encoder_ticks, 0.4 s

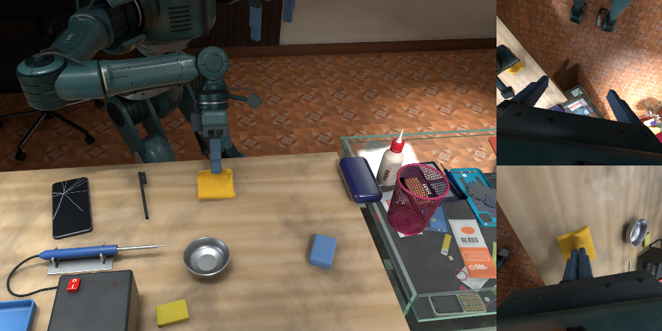R joints 96 60 -92 115 -114 96 8, 478 -322 996, 33 -34 -88, 63 -62 48, 3. L joints 116 1 -78 71 -69 109 -104, 413 -55 1189, 0 0 -100, 0 100 0, 110. Torso joints 381. Camera 916 -796 1597, -44 59 -68, 79 62 2
3135,2731,999,3361,746,3141,2143,3,3364,2058,1158,2854,1268,3285,868,110,381

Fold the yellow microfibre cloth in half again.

3109,2727,982,3393,700,3135,2189,18,3364,2057,1158,2854,1268,3285,868,110,381
